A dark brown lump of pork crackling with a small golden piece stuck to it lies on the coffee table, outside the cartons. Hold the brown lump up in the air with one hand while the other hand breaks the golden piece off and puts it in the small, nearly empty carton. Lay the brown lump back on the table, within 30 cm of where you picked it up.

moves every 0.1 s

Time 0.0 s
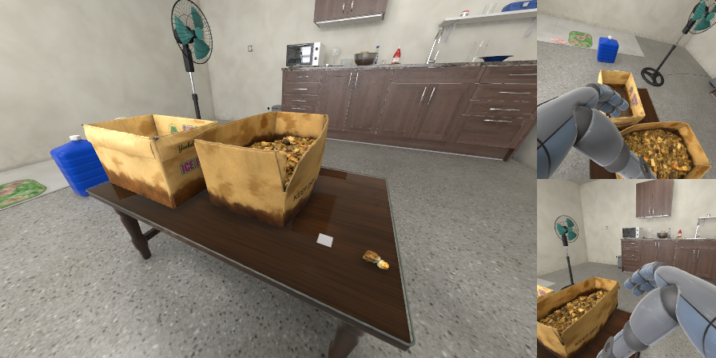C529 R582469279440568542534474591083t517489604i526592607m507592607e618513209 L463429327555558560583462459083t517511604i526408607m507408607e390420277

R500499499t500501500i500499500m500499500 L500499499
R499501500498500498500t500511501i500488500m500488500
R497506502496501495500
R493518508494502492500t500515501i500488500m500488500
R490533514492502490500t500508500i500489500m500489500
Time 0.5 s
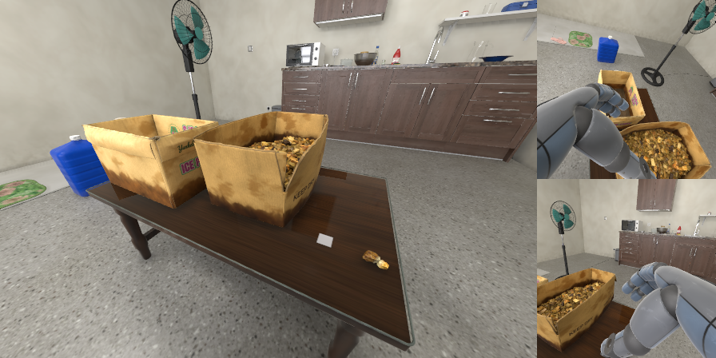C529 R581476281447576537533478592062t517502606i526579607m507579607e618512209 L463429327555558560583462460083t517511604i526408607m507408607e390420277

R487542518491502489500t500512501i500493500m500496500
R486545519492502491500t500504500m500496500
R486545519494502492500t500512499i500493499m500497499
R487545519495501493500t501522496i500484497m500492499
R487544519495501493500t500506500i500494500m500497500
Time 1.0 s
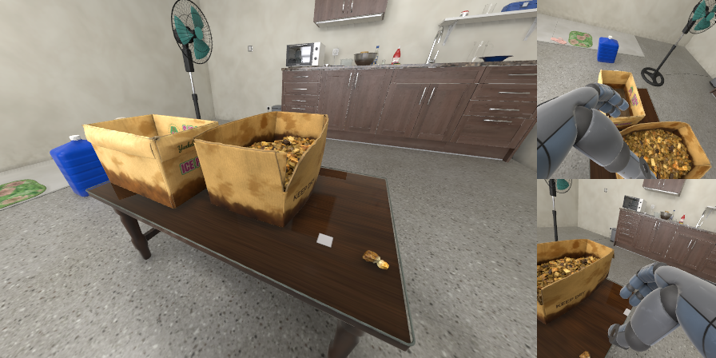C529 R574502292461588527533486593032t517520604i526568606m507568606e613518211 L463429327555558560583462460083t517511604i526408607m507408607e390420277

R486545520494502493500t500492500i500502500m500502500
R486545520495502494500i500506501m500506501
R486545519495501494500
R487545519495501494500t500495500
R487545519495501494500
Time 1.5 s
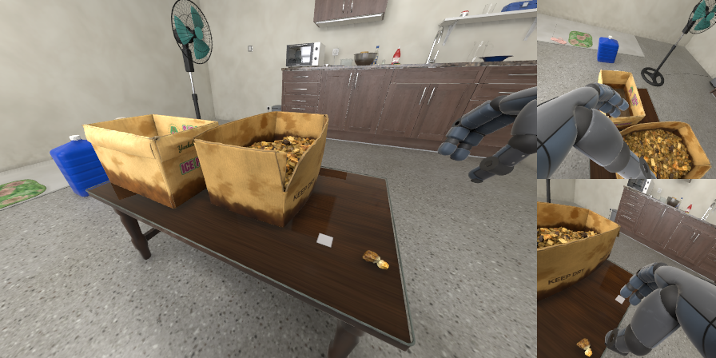C529 R567529303473594518534492594048t517508605i526572607m507572607e604526215 L463429327555558560583462460083t517511604i526408607m507408607e390420277

R487546518495501494500
R488546518495502493500
R488546517495502493500
R488547516495502493500
R490548515494502493500
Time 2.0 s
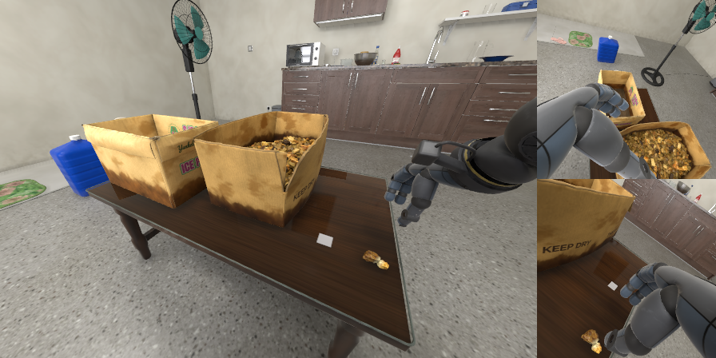C529 R560556312486599508535497594049t517507605i526572607m507572607e593532220 L463429327555558560583462460083t517511604i526408607m507408607e390420277

R491548514494501493500
R493542510495501493500e482502513
R495535506495501494500e486501511
R497526504496501495500
R498519502497501496500
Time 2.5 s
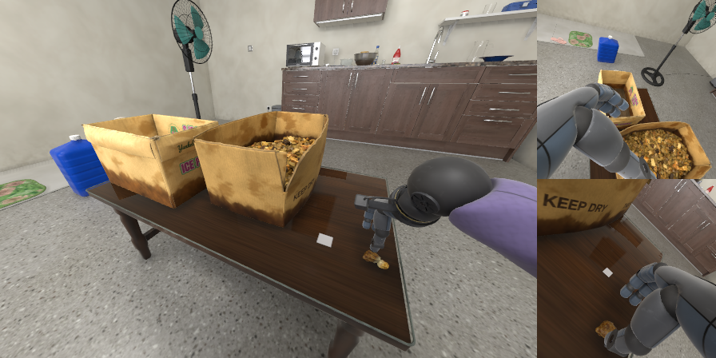C529 R558577316498600498537502593049t517507605i526572607m507572607e584534226 L463429327555558560583462460083t517511604i526408607m507408607e390420277

R499510500
hold
hold
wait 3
R501497499
hold
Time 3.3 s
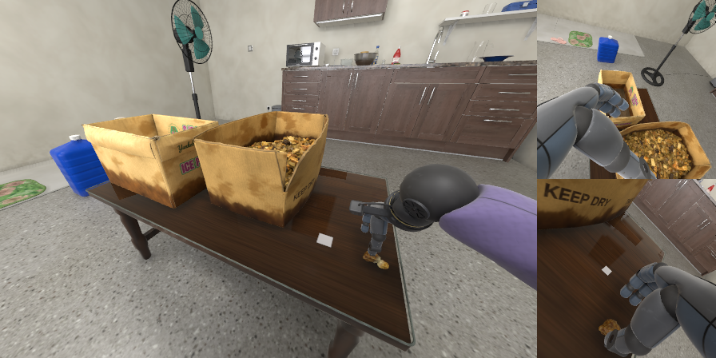C529 R558578316499600498537503593049t517507605i526572607m507572607e583534227 L463429327555558560583462460083t517511604i526408607m507408607e390420277

hold
hold
R501500499
R502502499500499500500
R503503499500498500500
R502503499500498500500
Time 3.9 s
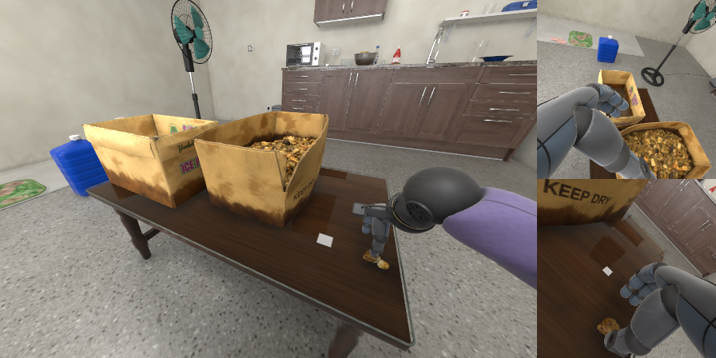C529 R559580316499600498535503593049t517507605i526572607m507572607e583534226 L463429327555558560583462460083t517511604i526408607m507408607e390420277

R502503499500498500500
R502504499
R502504500500499500500
R501504500
R501503499500499500500
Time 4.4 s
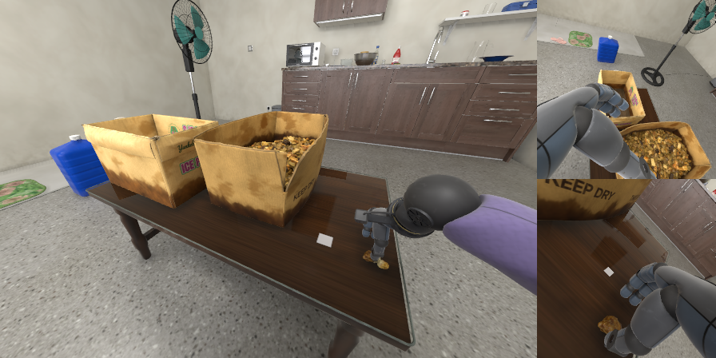C529 R559582316499600497533503594049t517507605i526572607m507572607e583534226 L463429327555558560583462460083t517511604i526408607m507408607e390420277

R501504499
R501504499
R500504499
R500504499
R500504500
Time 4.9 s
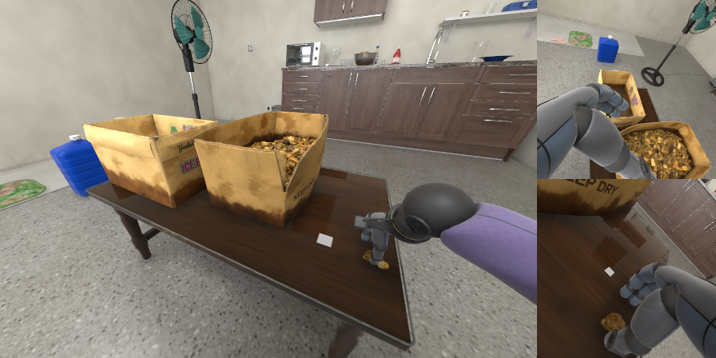C529 R560586316499600497533503594049t517507605i526572607m507572607e583534226 L463429327555558560583462460083t517511604i526408607m507408607e390420277

R500504500
R500504499
R500504499
R500504499
R500504499
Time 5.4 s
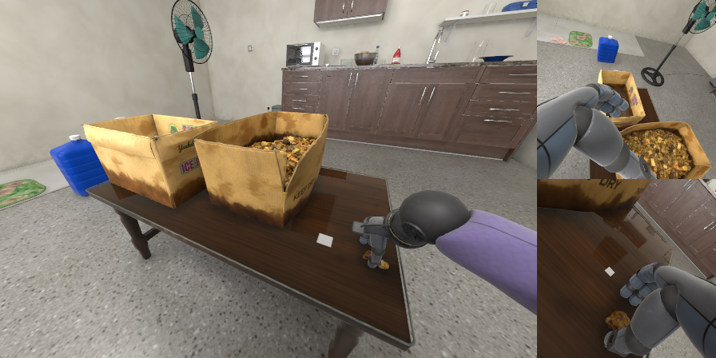C529 R560588316499600497533503594049t517507605i526572607m507572607e582535226 L463429327555558560583462460083t517511604i526408607m507408607e390420277

R500504499
R500498499
hold
hold
hold
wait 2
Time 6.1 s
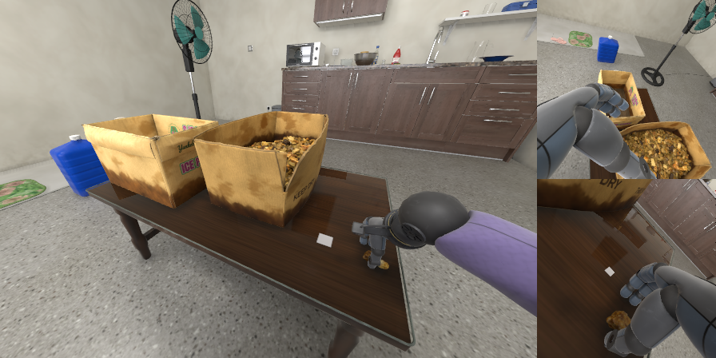C529 R560589316499600497533503594049t517507605i526572607m507572607e582535226 L463429327555558560583462460083t517511604i526408607m507408607e390420277

R501499501501502500500
R501499502501503500500
R500499501500502500500
hold
hold
Rt500507500i500495500m500495500
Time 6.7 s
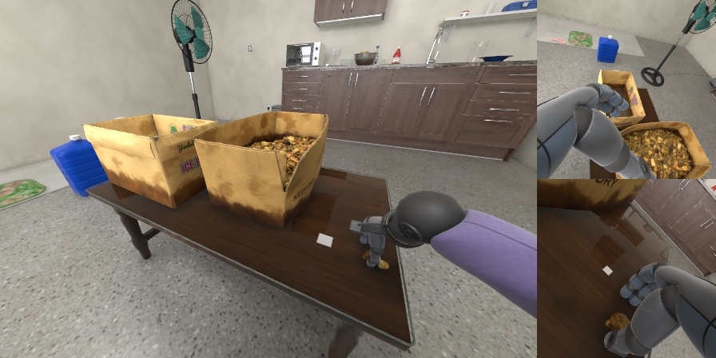C529 R560589317499600498536502593049t517507605i526572607m507572607e581535226 L463429327555558560583462460083t517511604i526408607m507408607e390420277

R500499498
Ri500495500m500495500
Rt500504500i500495500m500495500
Rt500504500i500495500m500495500
Ri500495500m500495500
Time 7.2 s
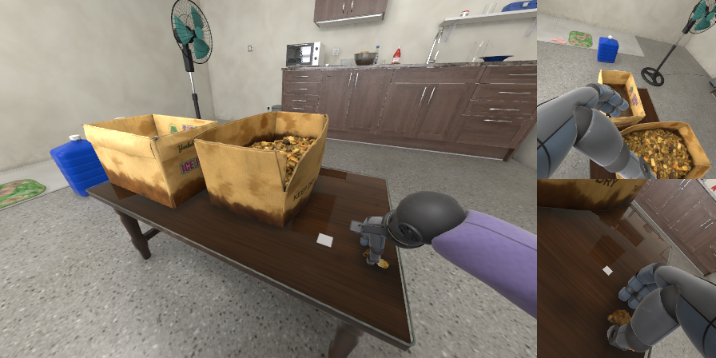C529 R560589317499600498536502593035t517515605i526566607m507566607e581535226 L463429327555558560583462460083t517511604i526408607m507408607e390420277

Rt500503500i500495500m500495500
Rt500503500i500495500m500495500
Rt500503500i500495500m500495500
Rt500504500i500495500m500495500
Rt500504500i500495500m500495500
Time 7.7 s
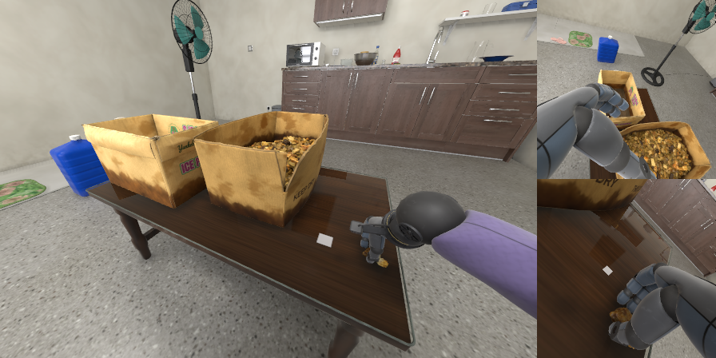C529 R560589317499600498536502593024t517519605i526559607m507559607e581535226 L463429327555558560583462460083t517511604i526408607m507408607e390420277

Rt500504500i500495500m500495500
Rt500504500i500495500m500495500
Rt500499500i500494500m500500499
Ri500494500m500501500
Ri500494500
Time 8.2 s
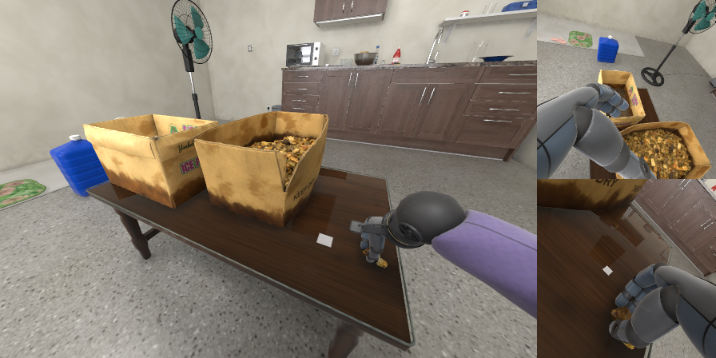C529 R560589317499600498536502593018t517520606i526554607m507554607e581535226 L463429327555558560583462460083t517511604i526408607m507408607e390420277

hold
Ri500494500
hold
Ri500494499
Rt500502500i500498499m500498499
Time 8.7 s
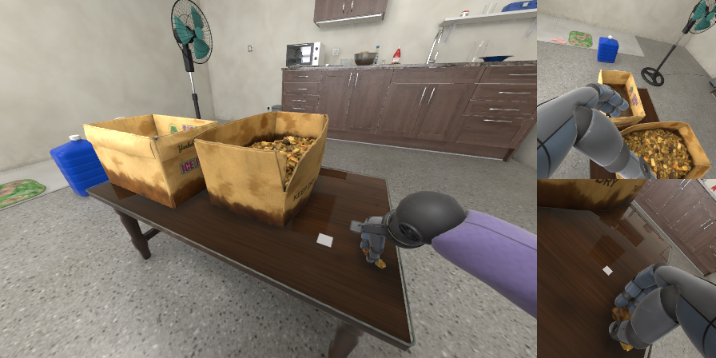C529 R560589317499600498536502593018t517520606i526553607m507553607e581535226 L463429327555558560583462460083t517511604i526408607m507408607e390420277

Rt500506499i500496498m500497499
Rt500507499i500495498
hold
hold
R500498500
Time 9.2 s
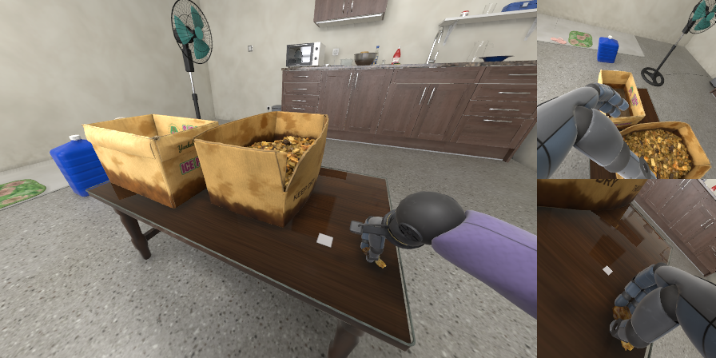C529 R560589317499600498536503593014t517521606i526551606m507551606e581535226 L463429327555558560583462460083t517511604i526408607m507408607e390420277

hold
hold
R500498499
hold
hold
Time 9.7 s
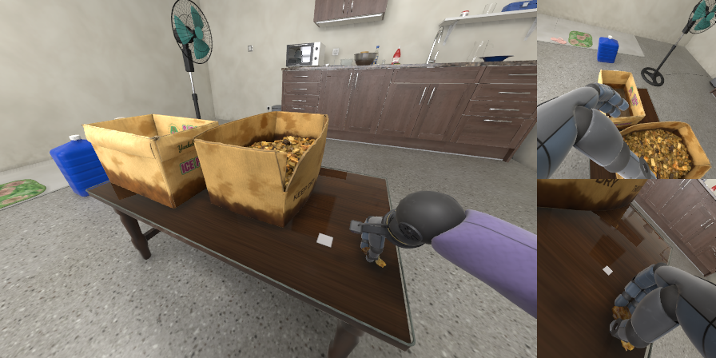C529 R560589317499600498536503593014t517521606i526551606m507551606e581535226 L463429327555558560583462460083t517511604i526408607m507408607e390420277

hold
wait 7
R500498499
R500497499
hold
R500496500
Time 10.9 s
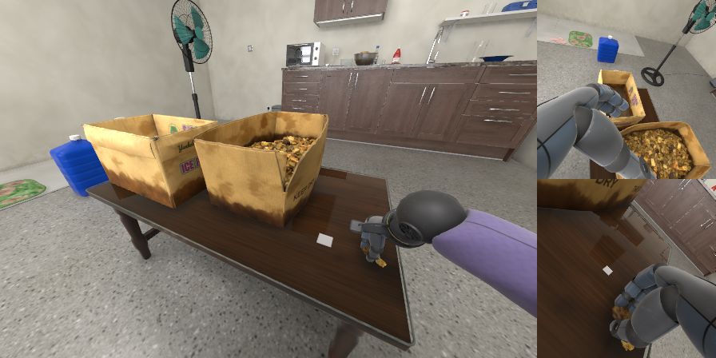C529 R560588317499600497536503593014t517521606i526551606m507551606e581535226 L463429327555558560583462460083t517511604i526408607m507408607e390420277

R500495500
hold
hold
hold
R500489499499502503500 L495508498500502498500t500489501i500512500m500512500
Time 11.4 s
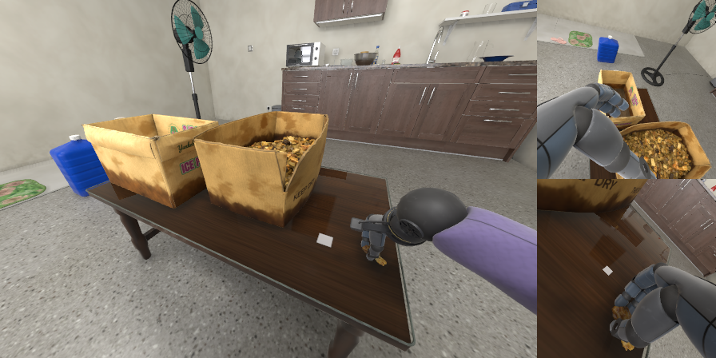C529 R560587317499600497536503593014t517521606i526551606m507551606e581535226 L462430327556558560583462459083t517511604i526408607m507408607e390420277

R499478500497505507500 L490518498499505495500
R501471501495508510500 L484527499497507492500t500488501i500511500m500511500
R504468502494510512500 L482534498497508490500t500488500i500511500m500511500
R506469503493511513500 L482537498496509490500t500488500i500512500m500512500
R507473504492511512500 L483538498496510491500t500487500i500512500m500512500
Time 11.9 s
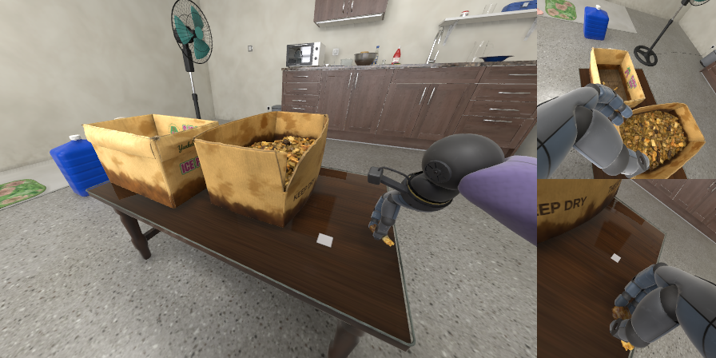C529 R561572318477597489549522584014t517521606i526551606m507551606e582532230 L454448326573550547568446450049t517492606i526428607m507428607e376445282

R507478506491512511500 L486538498496510491500t500488500i500512500m500512500
R507482508491513510500 L488539499495510491500t500497500i500502500m500501500
R506484509491513509500 L491539499494510491500t501486498i500510498m500505499
R504487510491513509500 L493539499493510492500t500498500i500504500m500504500e507569497
R501490511491513508500 L497539499493510493500t500497500e510559491
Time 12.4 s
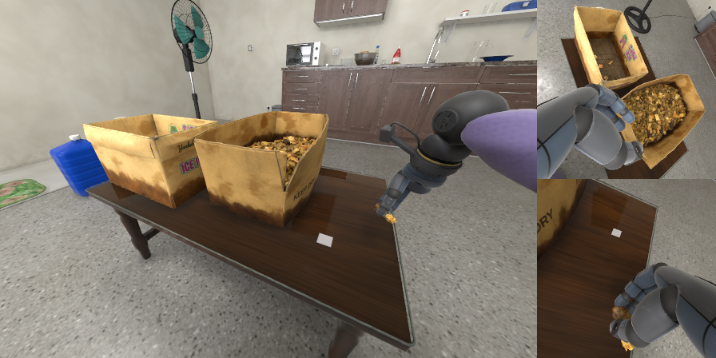C529 R563563323456588481562545564014t517521606i526551606m507551606e580525240 L450470325588540526547431446026t517479605i526438606m507438606e375487285

R498491511491514507500e492479523 L501539499492511494500t500493499i500507499m500504500e511551489
R495492511491514506500e494475524 L508538500492511496500t502479494i500515495m500508498
R494492511491514506500e495472524 L514537501492510497500t500501500i500499500m500499500
R492492510490514505500e493471524 L520534501492509498500i500496501m500496501
R491492509490515504500e490470523 L526530501492508500500
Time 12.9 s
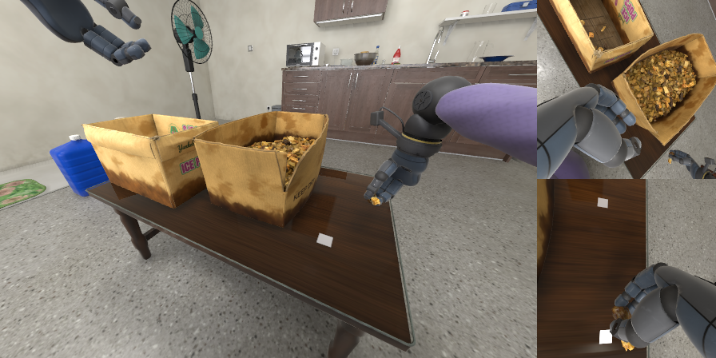C529 R560560329442579480569561539014t517521606i526551606m507551606e576512252 L456489325593536504533421449017t517474604i526441606m507441606e379507279

R490491508491515504500e488469521 L531525501493507501500
R489490506491515504500e485469519 L533520500495505502500
R492491502493512502500e486476514 L527514499497503503500
R494492500495508501500e489483509 L521508499498501503500e496470514
R495492499496507501500e490486508 L518505499499501502500e497469514
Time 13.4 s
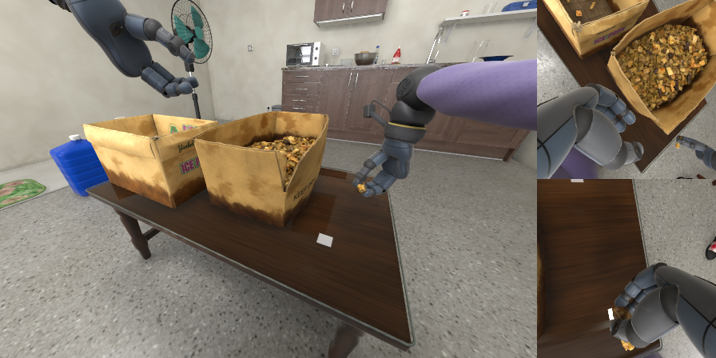C529 R555556333433573485572568510014t517521606i526551606m507551606e571499260 L472500325591540492532417454026t517480605i526439607m507439607e378495286

R495493498496507502500e489486507 L517506499499501502500e500469514
R495492497496507502500e490486506 L516506499499500502500e506483516
R495491496496507501500e491487506 L517506499499499502500e516506520
R495491496495508501500e492489506 L520506499499499503500
R495490496495509501500e493489505 L521506499499500503500
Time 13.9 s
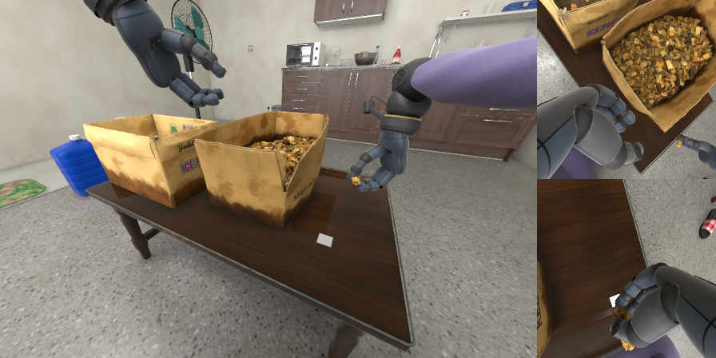C529 R552552333429570489571571493014t517521606i526551606m507551606e567493263 L482505325589544492536418455026t517480605i526439607m507439607e384492295

R496486493494511501500e499492503 L528507498500499504500
R495481490492513501500e506495500 L536508497501498505500
R497479487491515502500e514497499 L541509497502497506500
R498478486491516502500e518497497 L541509497503497506500
R500477484491516501500e519495496 L541507496504496506500
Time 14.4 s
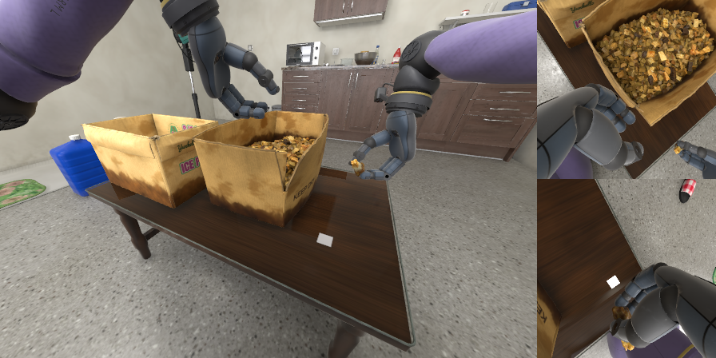C529 R550542329426567499563569464014t517521606i526551606m507551606e573491262 L503510324585553497546424454026t517480605i526439607m507439607e409504309

R501477484491516501500e519494496 L541508495504495506500e550501519
R503478485491516501500e518492496 L542508495505495506500e546489519
R504479486491516501500e516492496 L541507495506494506500e546484516
R504483489492514501500e511492497 L541508494507493506500e549483513
R503488492494511501500e506493499 L541508493508493506500e550481509
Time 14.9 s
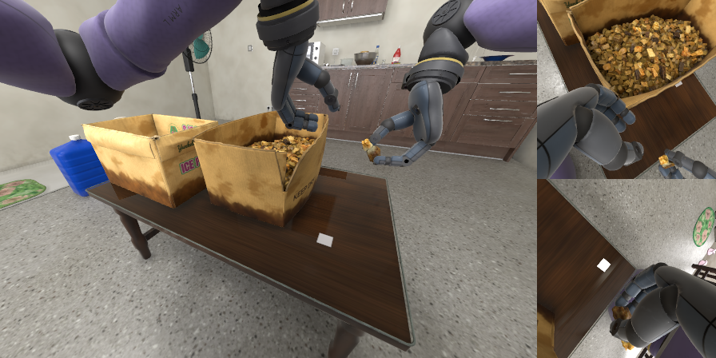C529 R552532323426566510547562438014t517521606i526551606m507551606e584487259 L525515322577562513560436452026t517480605i526439607m507439607e436499319

R502492495496508501500e502495500 L535507493508494506500e544482505
R501494497497505501500 L528505494507495504500e536484502
R501496498498503501500 L520504496505496503500e526488500
L514503497503498502500e519492500
L508501497502499501500e511496500
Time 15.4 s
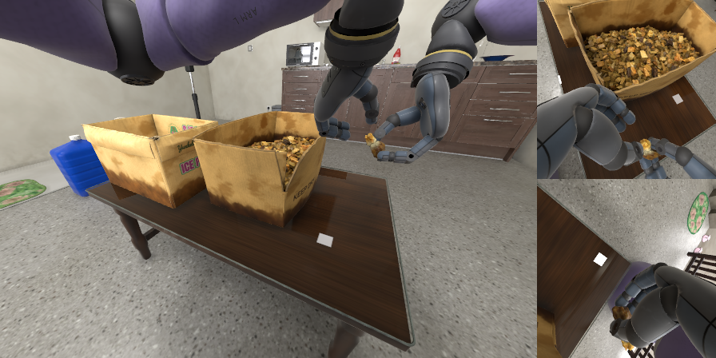C529 R552531323426566513542560432014t517521606i526551606m507551606e586486259 L538519320572565525567445450026t517480605i526439607m507439607e455491320

hold
hold
hold
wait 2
R499499498 L500498499
L499497499
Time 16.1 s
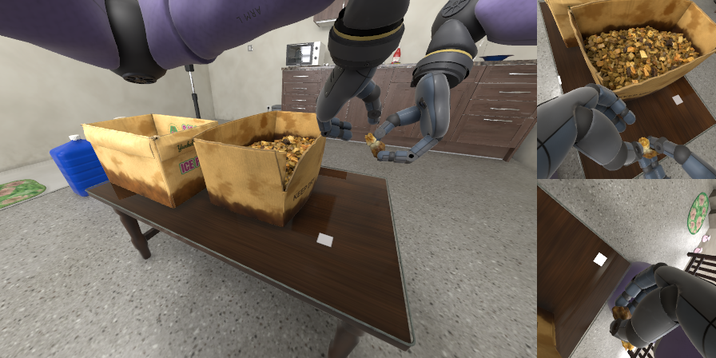C529 R552530323426566513542560432014t517521606i526551606m507551606e586486259 L538519320572565526567445450026t517480605i526439607m507439607e456490320

R499499498
R499499498
L500499499
hold
L501500499
L503502499e502498500
L506505500e504495500
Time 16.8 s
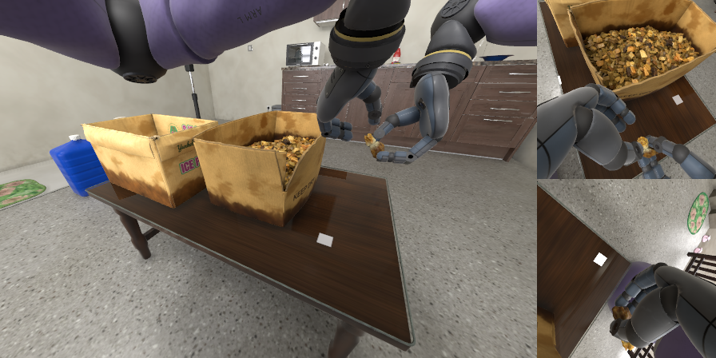C529 R552530322426566513542560432014t517521606i526551606m507551606e586486259 L538519320571565526567445450026t517480605i526439607m507439607e456490320

L511510502e507496499
L513512503e509500498
L510509503
L506505501
L503502500
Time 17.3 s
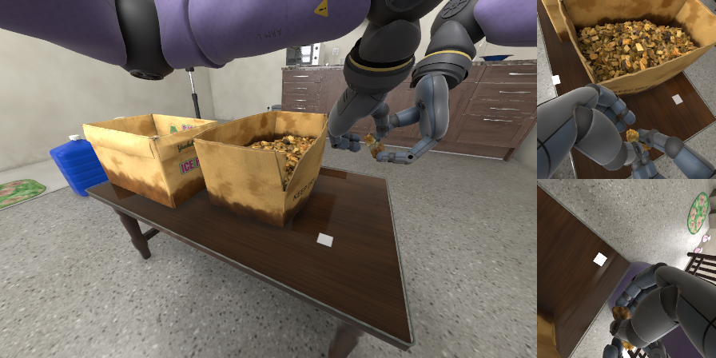C529 R552531322426566513542560432014t517521606i526551606m507551606e586486259 L543524321571565526568445450026t517480605i526439607m507439607e460489319

L502501500
hold
hold
L500498499
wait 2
Lt500497500i500504500m500504500
Lt500495500i500506500m500506500
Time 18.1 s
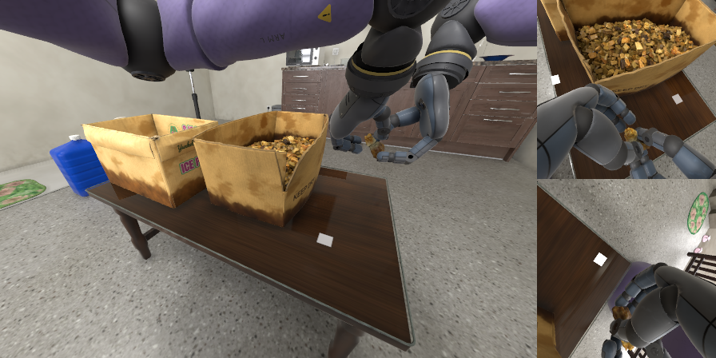C529 R552531322426566513542560432014t517521606i526551606m507551606e586486259 L544525322572565526567445450023t517479605i526440607m507440607e460490319

L500498500
Lt500496500i500506500m500506500
Lt500497500i500506500m500506500
Lt500497500i500506500m500506500
Lt500497500i500506500m500506500
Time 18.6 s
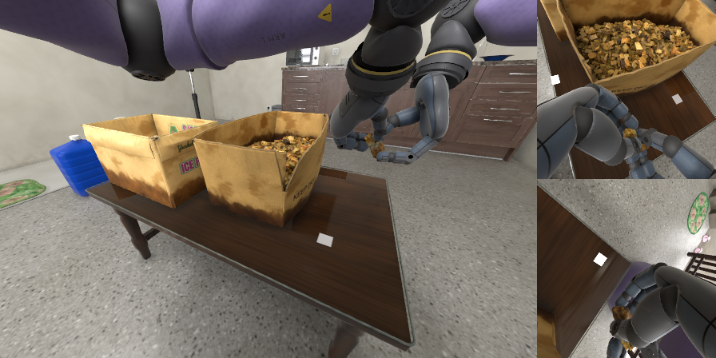C529 R552531322426566513542560432014t517522606i526551606m507551606e586486259 L545525322572565526567445450009t517474605i526449607m507449607e460490319

Lt500496500i500506500m500506500
Lt499500500i500506500m500501500
Lt500497499i500502499m500501499
Lt500495498i500502498
hold
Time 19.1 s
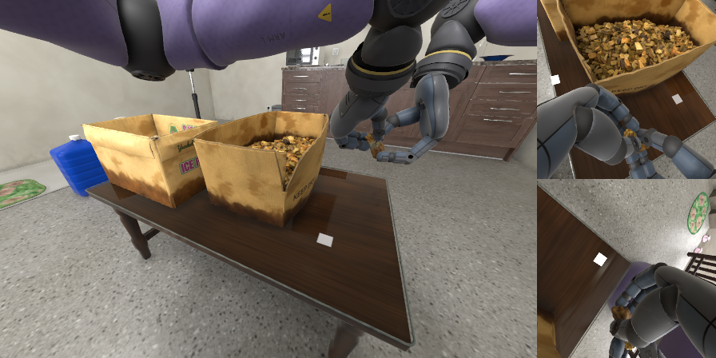C529 R552531322426566513542560432014t517522606i526551606m507551606e586486259 L544525322572565526567445450006t517473605i526452607m507452607e460490319

Lt500494499i500504499m500502499
Lt500496500i500504499
hold
hold
Lt499496499
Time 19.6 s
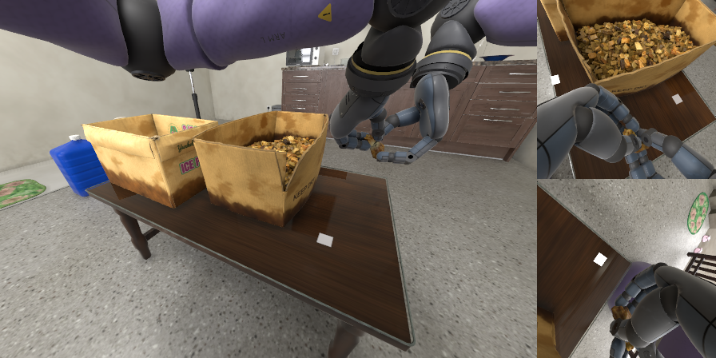C529 R552531322426566513542560432014t517522606i526551606m507551606e586486259 L544525322572565526567445450004t518472606i526453606m507453606e460490319

hold
hold
hold
Rt499507499 Lt499495499
Rt499511497i500493497m500497499 Lt499491497i500506498m500503499
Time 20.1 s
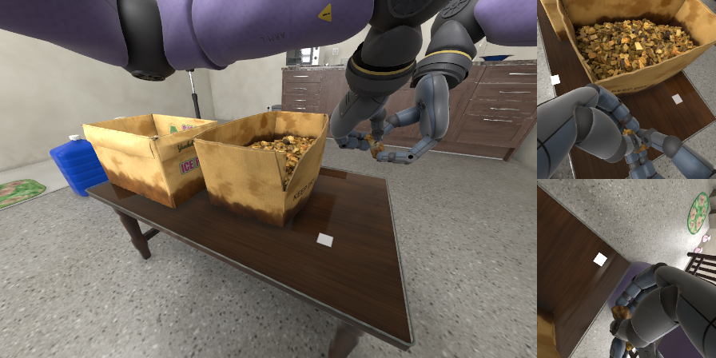C529 R552531322426566513542560432014t517522606i526551606m507551606e586486259 L544525322572565526567445450003t518472606i526453606m507453606e460490319

Rt500514496i500491496m500496499
L499498499t499490497i500507497m500504499
Ri500490496m500495499 L497495499
Rt500513497 L494492498
L492490498
